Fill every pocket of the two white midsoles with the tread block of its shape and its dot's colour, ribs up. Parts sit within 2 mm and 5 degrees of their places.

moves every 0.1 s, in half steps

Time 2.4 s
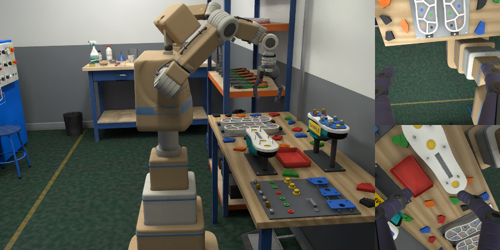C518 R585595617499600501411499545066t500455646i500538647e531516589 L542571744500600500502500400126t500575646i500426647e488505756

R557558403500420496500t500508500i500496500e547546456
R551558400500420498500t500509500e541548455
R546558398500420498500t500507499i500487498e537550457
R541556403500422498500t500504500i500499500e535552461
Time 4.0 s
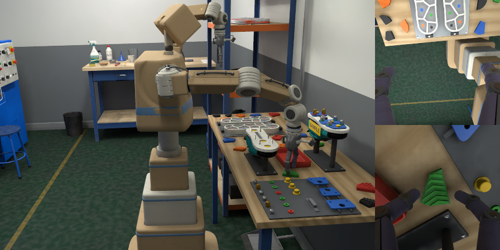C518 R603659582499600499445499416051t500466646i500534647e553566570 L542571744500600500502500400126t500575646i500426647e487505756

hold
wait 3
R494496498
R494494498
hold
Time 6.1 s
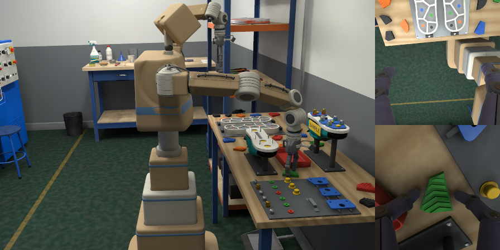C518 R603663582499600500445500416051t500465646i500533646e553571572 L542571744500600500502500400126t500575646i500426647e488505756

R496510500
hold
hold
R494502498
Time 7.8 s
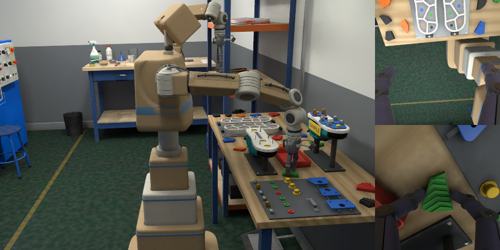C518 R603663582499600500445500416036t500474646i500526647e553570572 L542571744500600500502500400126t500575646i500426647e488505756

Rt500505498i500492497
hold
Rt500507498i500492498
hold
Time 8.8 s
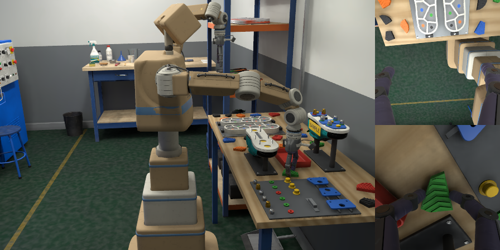C518 R603661582499600500445500416034t500475646i500525646e553569571 L542571744500600500502500400126t500575646i500426647e488505756

R496410498
R494386498t500507498i500489497
R492372497t500508498i500488497
R488372497i500487496
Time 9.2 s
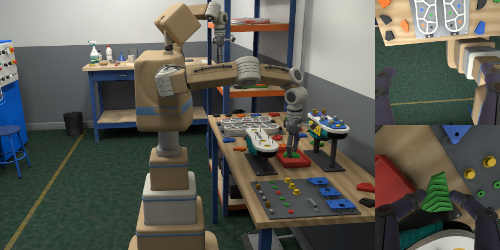C518 R603638582500600500445500416033t500475646i500525647e552554567 L542571744500600500502500400126t500575646i500426647e488505756

R486372497t500509497e479416512
R481378493e473416514
R473394490i500487496e471426508
R463418489e469440492
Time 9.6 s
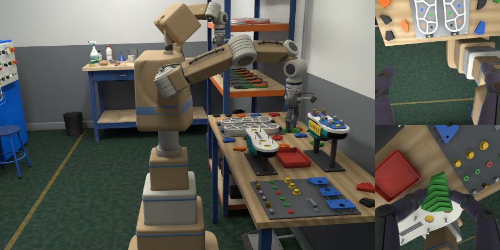C518 R600615581500600500445501416033t500475646i500525646e546536568 L542571744500600500502500400126t500575646i500426647e488505756

R442452480e463452457
R422482480e456464427
R408504505e460480429
R404512533
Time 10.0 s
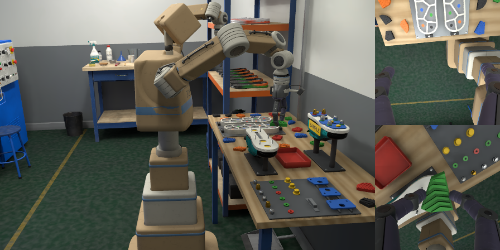C518 R584607579500600500445500416033t500475646i500525646e536527553 L542571744500600500502500400126t500575646i500426647e488505756

R422516552
R442520559
R461524547
R478524526
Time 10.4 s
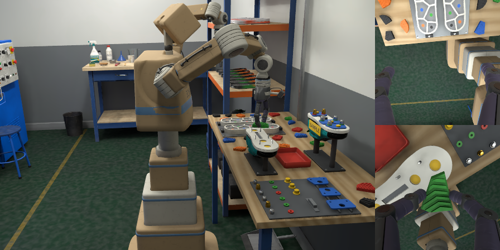C518 R572611589500600500445500416033t500475646i500525646e536528551 L542571744500600500502500400126t500575646i500426647e488505756

R489514511
R496504502502498500500
hold
hold
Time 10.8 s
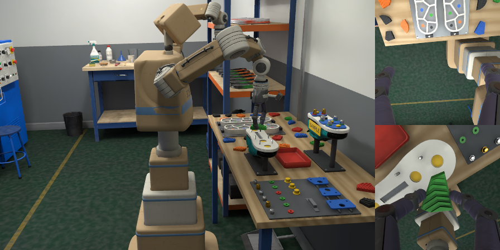C518 R570614591500600500446500416033t500475646i500525646e536529551 L542571744500600500502500400126t500575646i500426647e488505756

hold
hold
hold
R498498498
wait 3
B503504506
B507512515
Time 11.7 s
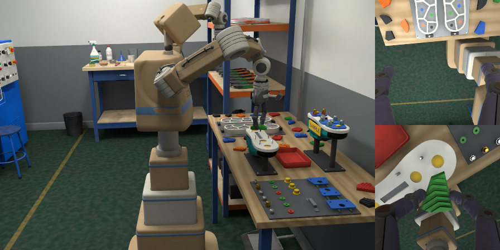C518 R571614592500600501446501416033t500475646i500525646e537529552 L542571744500600500503500400126t500575646i500426647e487505757

B511521526
B516530536
B520538546
B523545554
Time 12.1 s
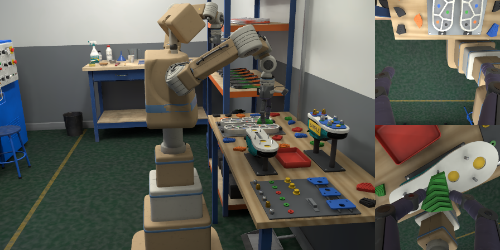C518 R583614615500600501455500410033t500475646i500525646e553529572 L538571764500600500513500401126t500575646i500426647e482505771

B525551561
B527555566
B529559572
B530562574
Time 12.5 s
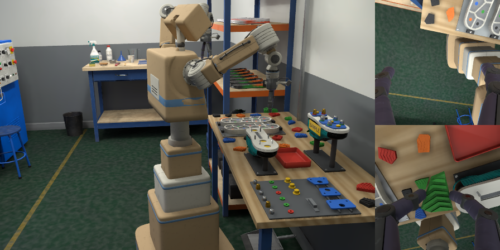C518 R597614662500600501474501403033t500475646i500525646e577529614 L523571798500600500533500406126t500575646i500426647e468505795

B530560572
B530561573
B528557569
B527554565
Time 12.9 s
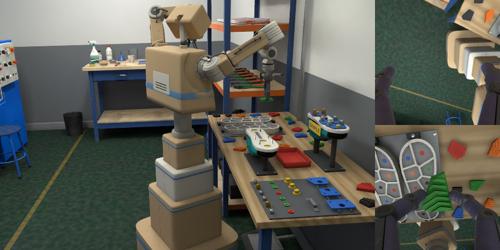C518 R602614716499600500496500400033t500475646i500525646e593529664 L501571834500600500552500415126t500575646i500426647e447505817

B525549560
B521542551
B518536543
B514527533
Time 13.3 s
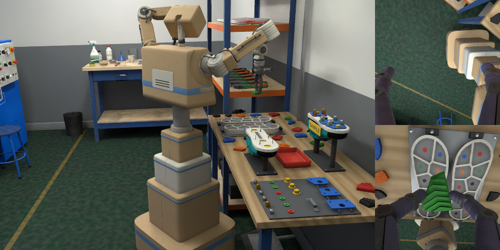C518 R599614752500600500510500401033t500475646i500525646e598529702 L481571854500600500564500424126t500575646i500426647e429505830

B511519524
B506510512
hold
hold
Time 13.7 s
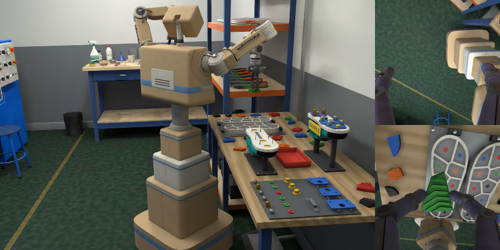C518 R596614767500600500516500401033t500475646i500525646e598529713 L473571861500600500569500428126t500575646i500426647e424505833

hold
hold
hold
R498486498
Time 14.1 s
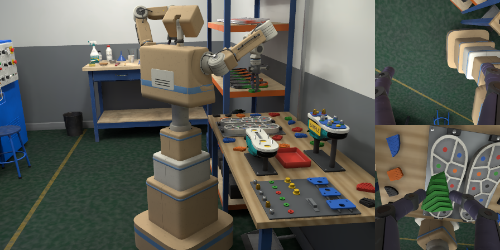C518 R596614767500600500516500401033t500475646i500525646e598529714 L473571861500600500569500427126t500575646i500426647e424505834

R493480492
R481500485500504500500
R466532479500508500500
R452558472500518500500
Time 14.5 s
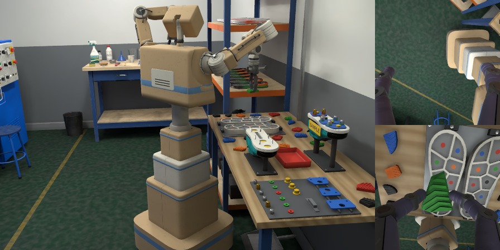C518 R593614765500600500514500401033t500475646i500525646e599530712 L473571861500600500569500427126t500575646i500426647e424505834

R441574466500526500500
R435582465500530500500
R435586463500532502500
R439582465500530502500e512548529
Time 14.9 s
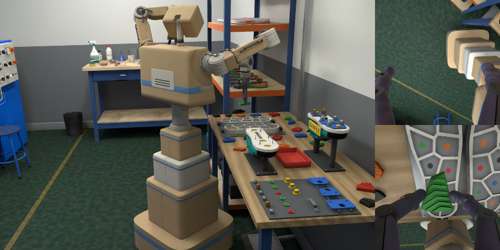C518 R579634757500600500492500400033t500475646i500525646e603540715 L473571861500600500569500427126t500575646i500426647e424505834

R443576466500526500500e507548538
R450566470500520500500e503548538
R460554477500514502500e502542530
R475542486
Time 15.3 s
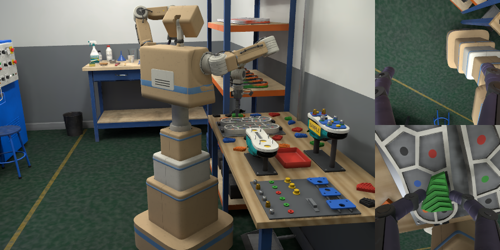C518 R569649751499600500477500403033t500475646i500525646e604550723 L473571861500600500569500427126t500575646i500426647e424505834

R489530493
R496516496
hold
hold
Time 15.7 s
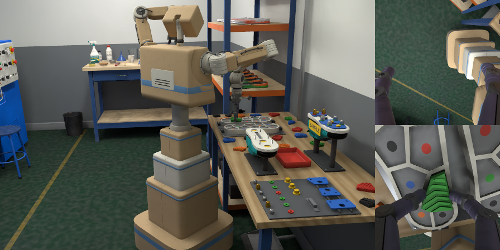C518 R567653750499600500476500403033t500475646i500525646e604554725 L473571861500600500569500427126t500575646i500426647e424505834

hold
R500500498
R500502500502498502500
R500504500
R500506498
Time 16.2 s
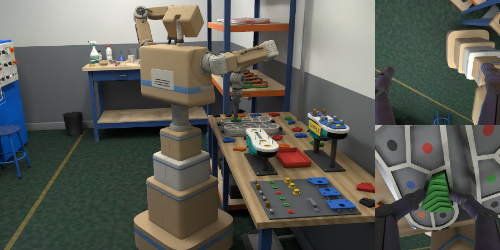C518 R567654750498600501477500403033t500475646i500525646e604554724 L473571861500600500569500427126t500575646i500426647e424505834

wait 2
Rt500507498i500490497
Rt500502499i500497499
Rt500499500i500501500
Rt500497500i500503500
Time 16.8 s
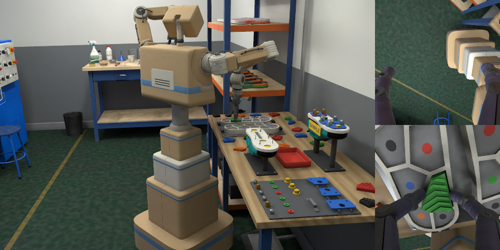C518 R567655750498600501477500403035t500474646i500526646e605555724 L473571861500600500569500427126t500575646i500426647e424505834

Rt500497500i500503500
hold
R500498498
Rt500499500
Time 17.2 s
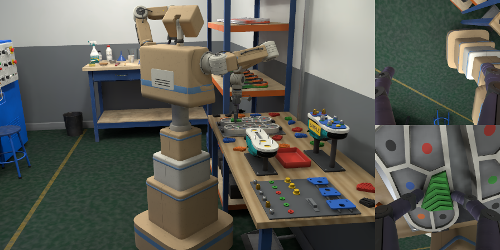C518 R567655750498600501477500403040t500471646i500528646e605555724 L473571861500600500569500427126t500575646i500426647e424505834

R500496498
R500488498i500501500
R498482498500500498500
R498482498
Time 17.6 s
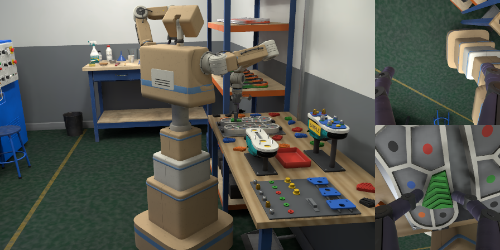C518 R567653750499600501477500403042t500471646i500529646e604553724 L473571861500600500569500427126t500575646i500426647e424505834

R498484498500500498500
R500490498
hold
hold
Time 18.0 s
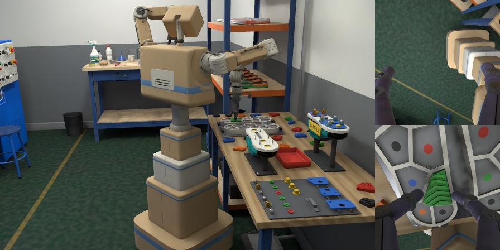C518 R567651750500600500477500403042t500471646i500529646e604552724 L473571861500600500569500427126t500575646i500426647e424505834

Rt500499500
R498498498t500505500i500495500
R496496498t500511500i500488500
R496494498t500511500
R496494498t500504500i500495500
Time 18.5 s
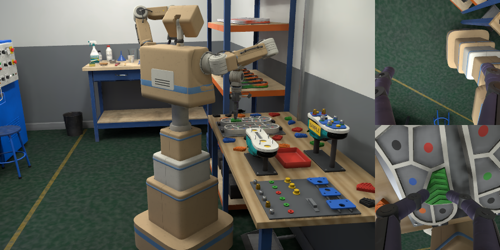C518 R567650750500600500477500403022t500481646i500519646e604551724 L473571861500600500569500427126t500575646i500426647e424505834

R496496496t500508497i500488496
R496500496498500498500t500504500i500496500
Rt500509497i500486495
R498500498500500500500t500500502i500501502
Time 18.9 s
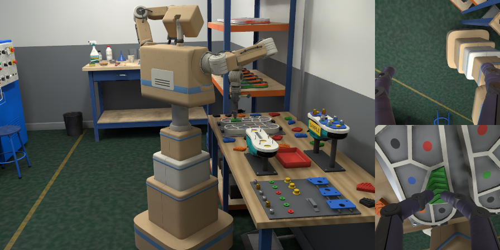C518 R566651750500600500477500403005t500488644i500509644e603551726 L473571861500600500569500427126t500575646i500426647e424505834

R498502498t500506498i500490497
R498508496t500497501i500504502
R498514498t500497501i500505502
R496512498
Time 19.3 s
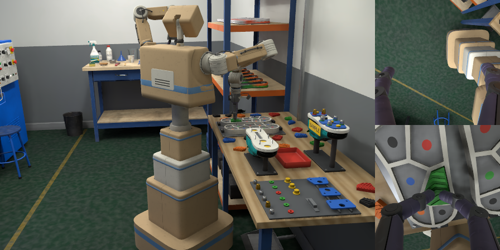C518 R566653750500600500477500403005t500488644i500510645e603553726 L473571861500600500569500427126t500575646i500426647e424505834

R496508498t500496502i500505502
R500510498i500506502
R506512496t500495503i500507503
R504516496t500494503i500507503
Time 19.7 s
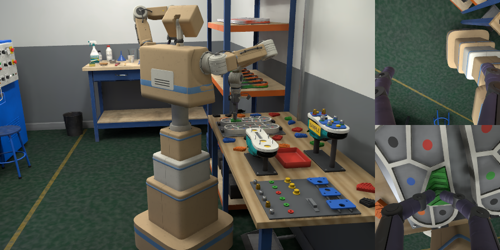C518 R566653751500600500477500403005t500489644i500511645e603554726 L472571861500600500569500427126t500575646i500426647e424505834

R500520496t500492504i500508504
Ri500509504
Rt500490505
Rt500489505i500510505
Rt500488505i500511505
R500518494t500480505i500518505
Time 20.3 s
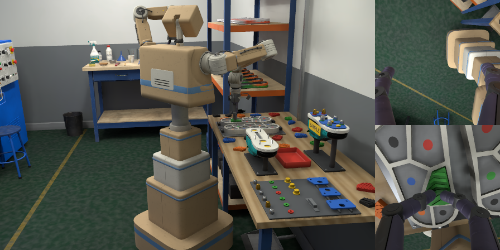C518 R566653751500600500477501403006t500489644i500511645e603554726 L473571861500600500569500427126t500575646i500426647e424505834

R500506494t500464503i500534503
R502492498t500459502i500540502
R505486512498504500500t500466500i500538500 L500496496
R508480529500508500500t500500499i500507499
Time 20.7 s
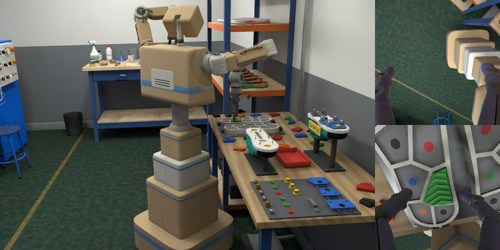C518 R567651752500600500476500403079t500451646i500546647e603552726 L473571861500600500569500427126t500575646i500426647e424505834

R514484557500522500500t500513500i500491500
R522490585500538500500t500514500i500486500
R530494598500550500500t500508500i500490500e477500544
R532496604502558500500e472506550
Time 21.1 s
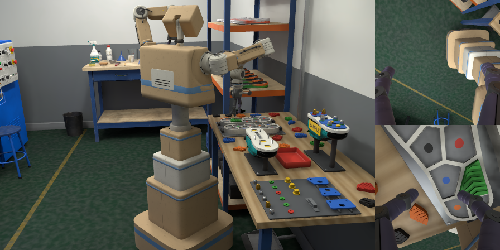C518 R571649766500600499457499410058t500463646i500538647e599551733 L473571861500600500569500427126t500575646i500426647e424505834

R532496608502564500500e466514557
R530498606502564498500e462520559
R530504600502558498500e453524564
R529512590502552498500
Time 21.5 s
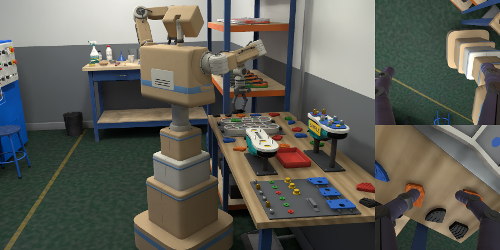C518 R577650789499600499421499439053t500465646i500535647e591555746 L473571861500600500569500427126t500575646i500426647e424505833

R523522568502536498500
R516532547502520498500
R508534523
R502530506
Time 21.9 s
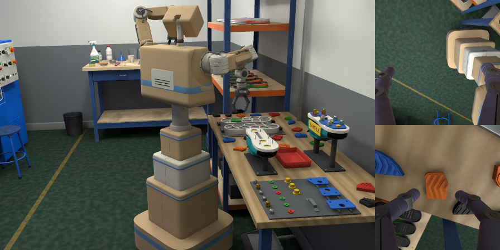C518 R581656804500600499409499459053t500465646i500535647e582562755 L473571861500600500569500427126t500575646i500426647e424505833

R500516498
R500504496502500500500
hold
hold
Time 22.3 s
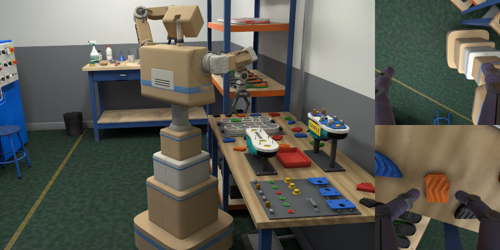C518 R582659804500600499409500459053t500465646i500535647e582564755 L473571861500600500569500427126t500575646i500426647e424505833

R500508496t500506500i500495500
R498516496502498500500
R498518496t500506500i500494500
R500514496t500506500i500494500
